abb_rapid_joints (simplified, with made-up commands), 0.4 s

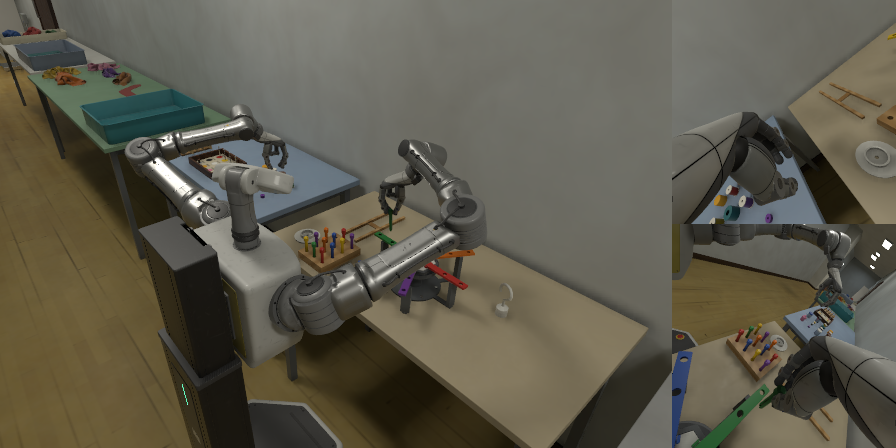R joints 103 43 -73 88 133 -68 -43, 599 33 218, 0 0 -100, -31 95 0, 11, tips 16 38 135, 25 66 136, 6 63 136, -11 44 69. L joints 101 121 -84 125 98 -64 25, 473 521 247, 0 0 -100, -100 4 0, 28, tips 15 -28 134, 26 -73 136, 7 -73 135, -11 -43 71. Torso joints 563. Base. Camera -362 -841 952, 54 66 -52, 77 -64 -1
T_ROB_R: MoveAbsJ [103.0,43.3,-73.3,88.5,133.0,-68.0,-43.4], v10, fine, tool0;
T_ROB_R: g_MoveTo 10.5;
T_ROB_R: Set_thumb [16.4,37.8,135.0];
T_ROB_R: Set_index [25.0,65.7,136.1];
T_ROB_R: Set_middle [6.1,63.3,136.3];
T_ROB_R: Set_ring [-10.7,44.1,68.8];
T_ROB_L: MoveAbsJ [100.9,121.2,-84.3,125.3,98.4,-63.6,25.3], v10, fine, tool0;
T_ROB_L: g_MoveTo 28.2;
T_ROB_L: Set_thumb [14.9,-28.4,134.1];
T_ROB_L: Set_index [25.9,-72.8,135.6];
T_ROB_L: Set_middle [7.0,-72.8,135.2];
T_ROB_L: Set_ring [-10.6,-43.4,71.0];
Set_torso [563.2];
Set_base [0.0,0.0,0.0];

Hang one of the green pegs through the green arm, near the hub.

T_ROB_R: MoveAbsJ [102.1,45.8,-74.4,90.3,132.4,-66.7,-42.5], v60, fine, tool0;
T_ROB_R: g_MoveTo 0.0;
T_ROB_R: Set_thumb [17.0,41.0,134.2];
T_ROB_R: Set_index [24.7,64.5,135.8];
T_ROB_R: Set_middle [6.1,60.8,135.3];
T_ROB_R: Set_ring [-10.6,44.1,69.3];
T_ROB_L: g_MoveTo 28.6;
T_ROB_L: Set_thumb [15.1,-28.7,134.1];
T_ROB_L: Set_index [25.9,-72.9,135.6];
T_ROB_L: Set_middle [6.9,-72.0,135.1];
T_ROB_L: Set_ring [-10.6,-43.2,71.1];
Set_base [0.0,-0.1,0.0];
